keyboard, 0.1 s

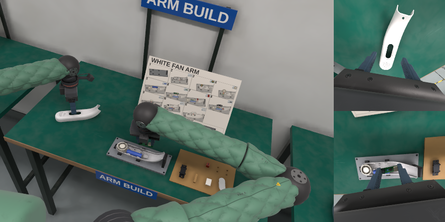R 28 866 714, 5 96 26, 99 -1 -15, 44. L -301 891 903, 0 100 0, 26 0 -97, 70. Base. Camera 964, 9 69 72, 99 -13 0

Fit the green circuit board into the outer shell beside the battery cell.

R> a10 f7 w4 e3 x10
